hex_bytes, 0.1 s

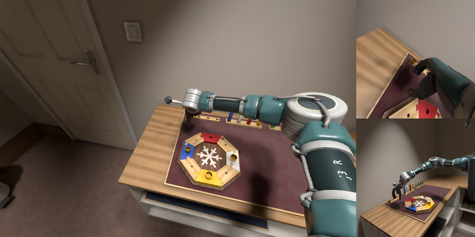R 60 507 516, -1 100 -1, 21 2 98, 47, tips 15 16 125, 24 77 125, 6 78 126, -10 41 65, -21 40 59. Base. Camera 608, 0 70 72, 100 0 0

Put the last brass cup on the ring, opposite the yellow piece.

82392D80D80080080081E8008008008008008008008008008007F48047FA7F2807800800800
